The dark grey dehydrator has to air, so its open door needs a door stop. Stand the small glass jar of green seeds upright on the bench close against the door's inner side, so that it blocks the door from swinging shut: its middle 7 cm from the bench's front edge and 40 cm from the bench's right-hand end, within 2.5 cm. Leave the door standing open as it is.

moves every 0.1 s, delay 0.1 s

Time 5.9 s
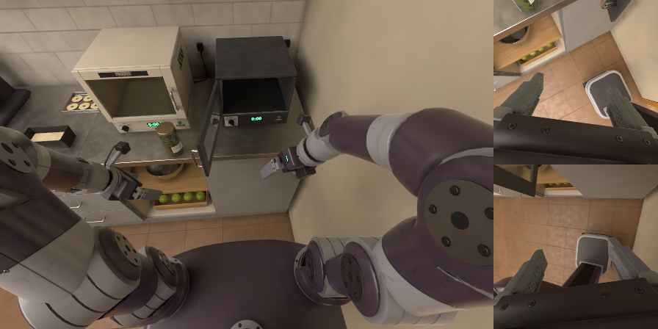C556 R521624327463591519590530532094e543530259 L421638324520591537584504445094e438533270

hold
R502499498500498500500 L500500501500502501500
R504499496500495500500 L500500503500505503500
R507500493500491500500 L500501505501508506500
R511500490500487500500 L500502506501511508500
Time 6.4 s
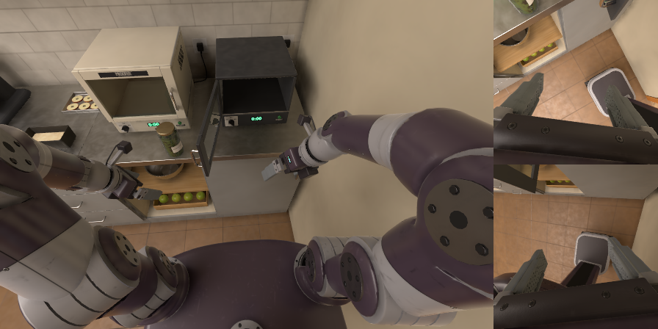C556 R523624325462591517587530539094e543530259 L421639326519591536579508440094e438533270

R512500489500485500500 L500502507501514510500
R512500489500485499500 L500502508501515511500
R510500490499487499500 L500502509501515510500
R508500492499490500500 L500502509501515510500
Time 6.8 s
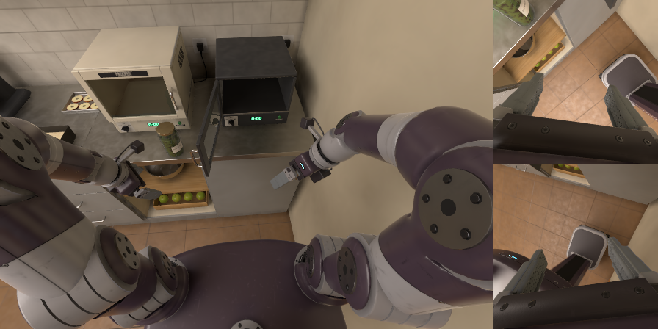C556 R527624321459591509578529556094e542530260 L421640329513593534565518426094e438534272

R505500496500494500500 L499503509502515510500
R502500498 L499503510502515510500
L499502510501515511500
L499502510501515511500
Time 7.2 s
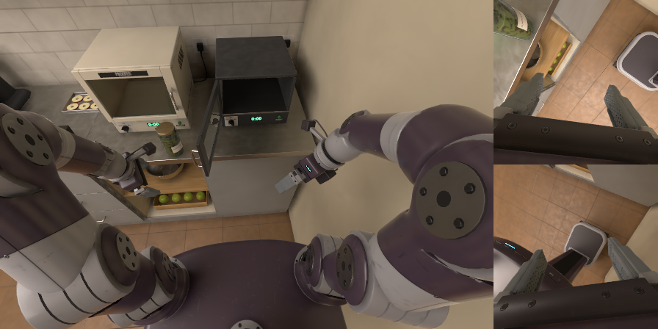C556 R528624319458591506573530561094e542530261 L420641333506594534542528414094e438534275

L500502510502515510500
L500502509502515510500
L500502510502515510500
L499502510501516510500
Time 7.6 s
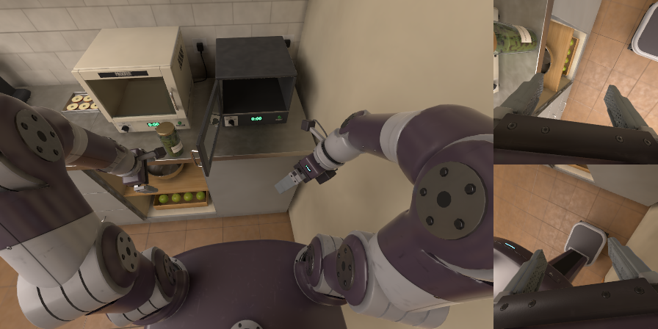C556 R528624319459591506574530561094e542530261 L420643339498593535513535407094e439535278

L499502511501516510500
L499502511502515510500
L500503510502515511500
L500502511502515511500
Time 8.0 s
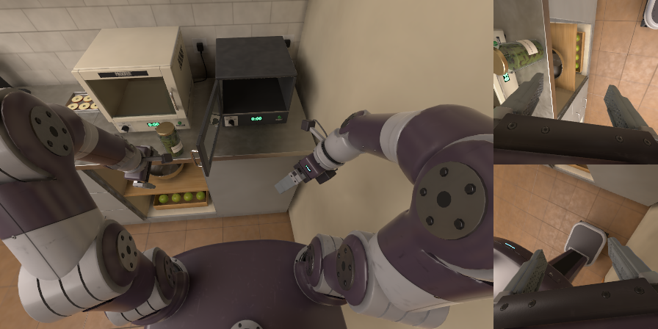C556 R528624319459591506574530561094e542530261 L419644343492592538484537408094e439537282

L500502512502515510500
L499502512502515510500
L499502511502515510500
Re500501500 L500502511502515510500e499500514
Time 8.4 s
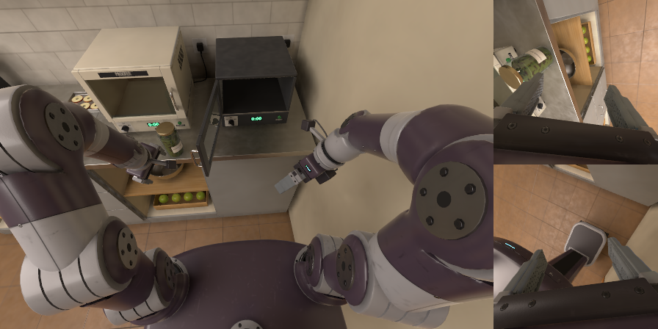C556 R528624319459591506574530561094e542530261 L419646349487589543458535416094e439538285

Re500502500 L500502512502515511500e498498517
L500503513502515510500e498502515
L499503513502515510500e500504511
L500502513502515511500e500505510
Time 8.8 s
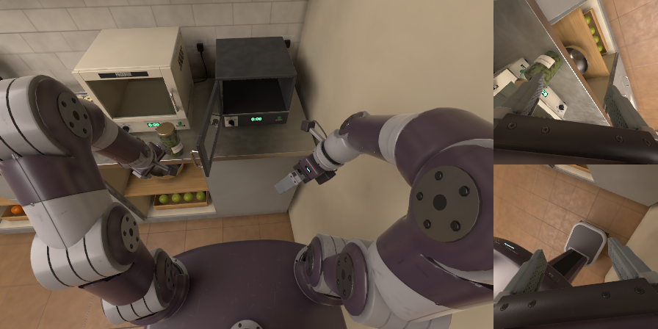C556 R528625319459591506574530561094e542531261 L419648355484586549435528429094e439539291

Re500501500 L500502512502514511500e500504511
L500502512502514511500
L500503513503515511500
L500503513503515510500
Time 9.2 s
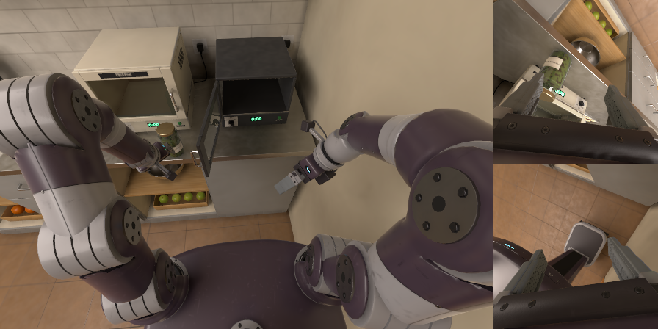C556 R528625319459591506574530561094e542531260 L419649361481581555417517447094e438542296

L499503513503515510500
L499502513503515511500
L499504516503513510500
L499507521503512509500
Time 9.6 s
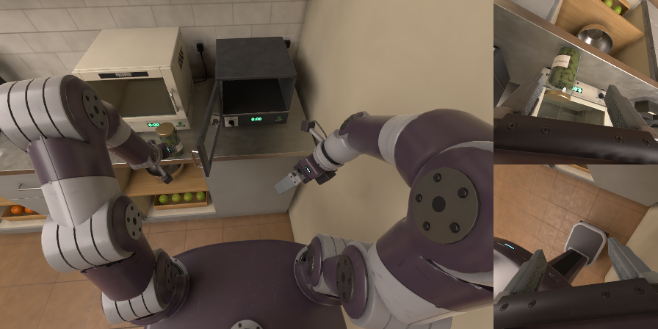C556 R528625319459591506574530561094e542531261 L418651367482576562406505467094e437546301

L498510529504509507500
L497514537504504503500
L496514535503501501500
L496511527503501500500
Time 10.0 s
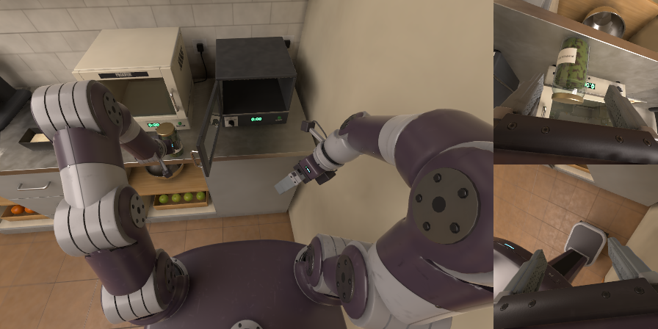C556 R528625319459591506574529561094e542531260 L417656380483572567403500475094e435552309

L497507516
hold
L500499499
hold
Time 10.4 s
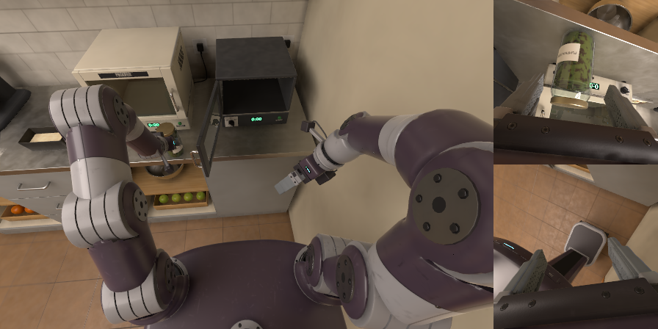C556 R528625319459591506574530561094e542531260 L416659386483571568403500476094e434558314

hold
hold
hold
L501498498
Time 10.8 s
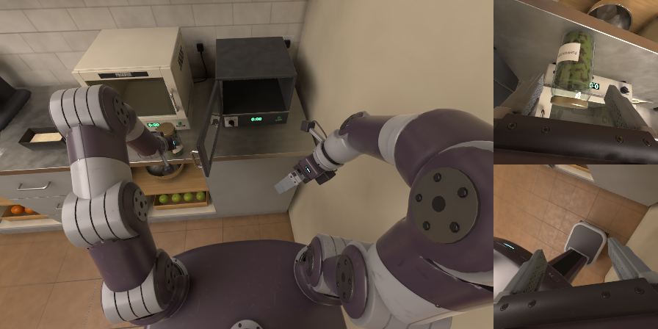C556 R528625319459591506574530561094e542531260 L416659386483571568403500476094e434558314

hold
hold
L500499499
hold
L500500501
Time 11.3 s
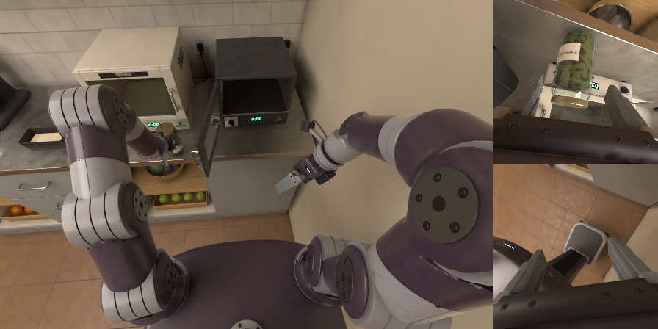C556 R528625319459591506574530561094e542531260 L416659386483571569403500476094e434557314

L499503507
L498505514500500501500
L497507518
L496509519
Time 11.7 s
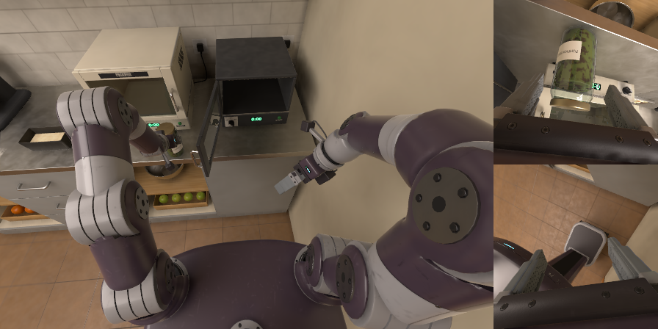C556 R528625319459591506574530561094e542531260 L415661391483571568403500476094e434560316

L496510520
L496509519
L495508518
L495508516
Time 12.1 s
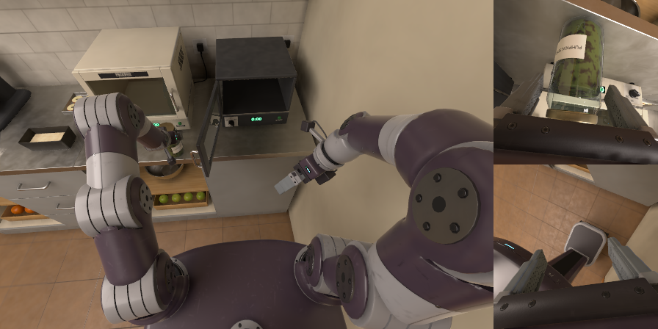C556 R528625319459591506574530561094e542531260 L413666401483571568403499476094e433568322

L496506513
L498504510
L499502505
hold
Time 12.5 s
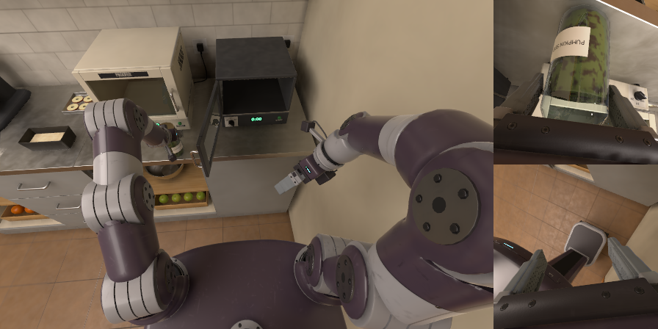C556 R528625319459591506574530561094e542531260 L412668405483571568403499476094e432572325

hold
L500498499501500500476
hold
hold
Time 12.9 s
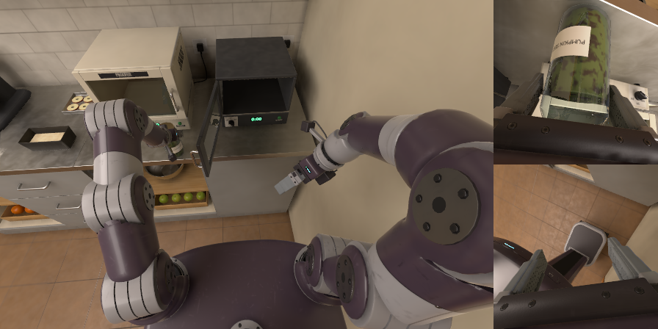C556 R528625319459591506574530561094e542531260 L412668405483570569403500476087e432573325

L501499499
L501498499
L501495499
L501491499
L501485500
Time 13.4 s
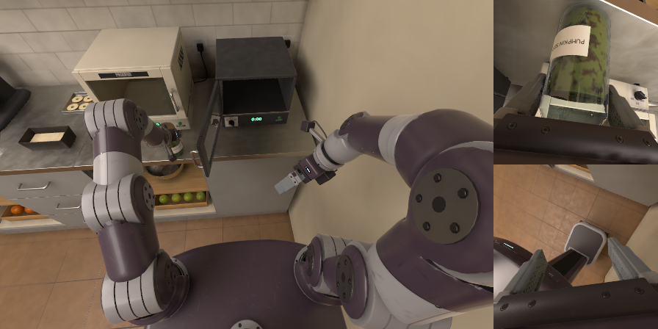C556 R528625319459591506574530561094e542531260 L412668405483571568403500476087e432572324

L500482499
L500482498
L500485498
L501491499
